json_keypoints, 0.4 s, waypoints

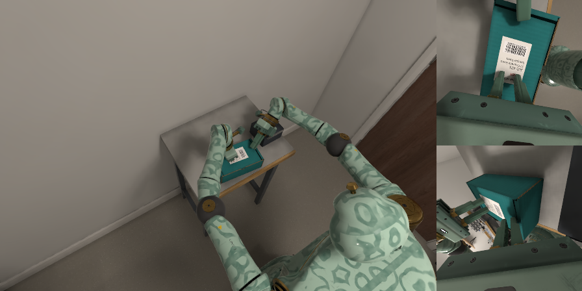R 617 -124 93, -25 74 -62, -7 -66 -75, 8. L 629 -5 89, -3 -26 -97, -99 13 -1, 22. Base. Camera 192 360 1076, 44 -30 -85, -53 -85 3
{"right": {"points": [646.8, -213.0, 167.7, 618.0, -114.8, 103.4, 615.9, -132.9, 82.6]}, "left": {"points": [631.8, 26.0, 205.0, 607.9, -2.3, 89.0, 649.2, -7.7, 89.2]}, "base": [0.0, 0.0, 0.000]}

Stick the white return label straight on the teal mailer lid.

{"right": {"points": [647.5, -212.0, 164.0, 618.7, -113.5, 100.0, 616.5, -132.8, 78.1]}, "left": {"points": [628.7, -2.2, 204.3, 604.6, -30.5, 88.3, 645.9, -35.9, 88.5]}}
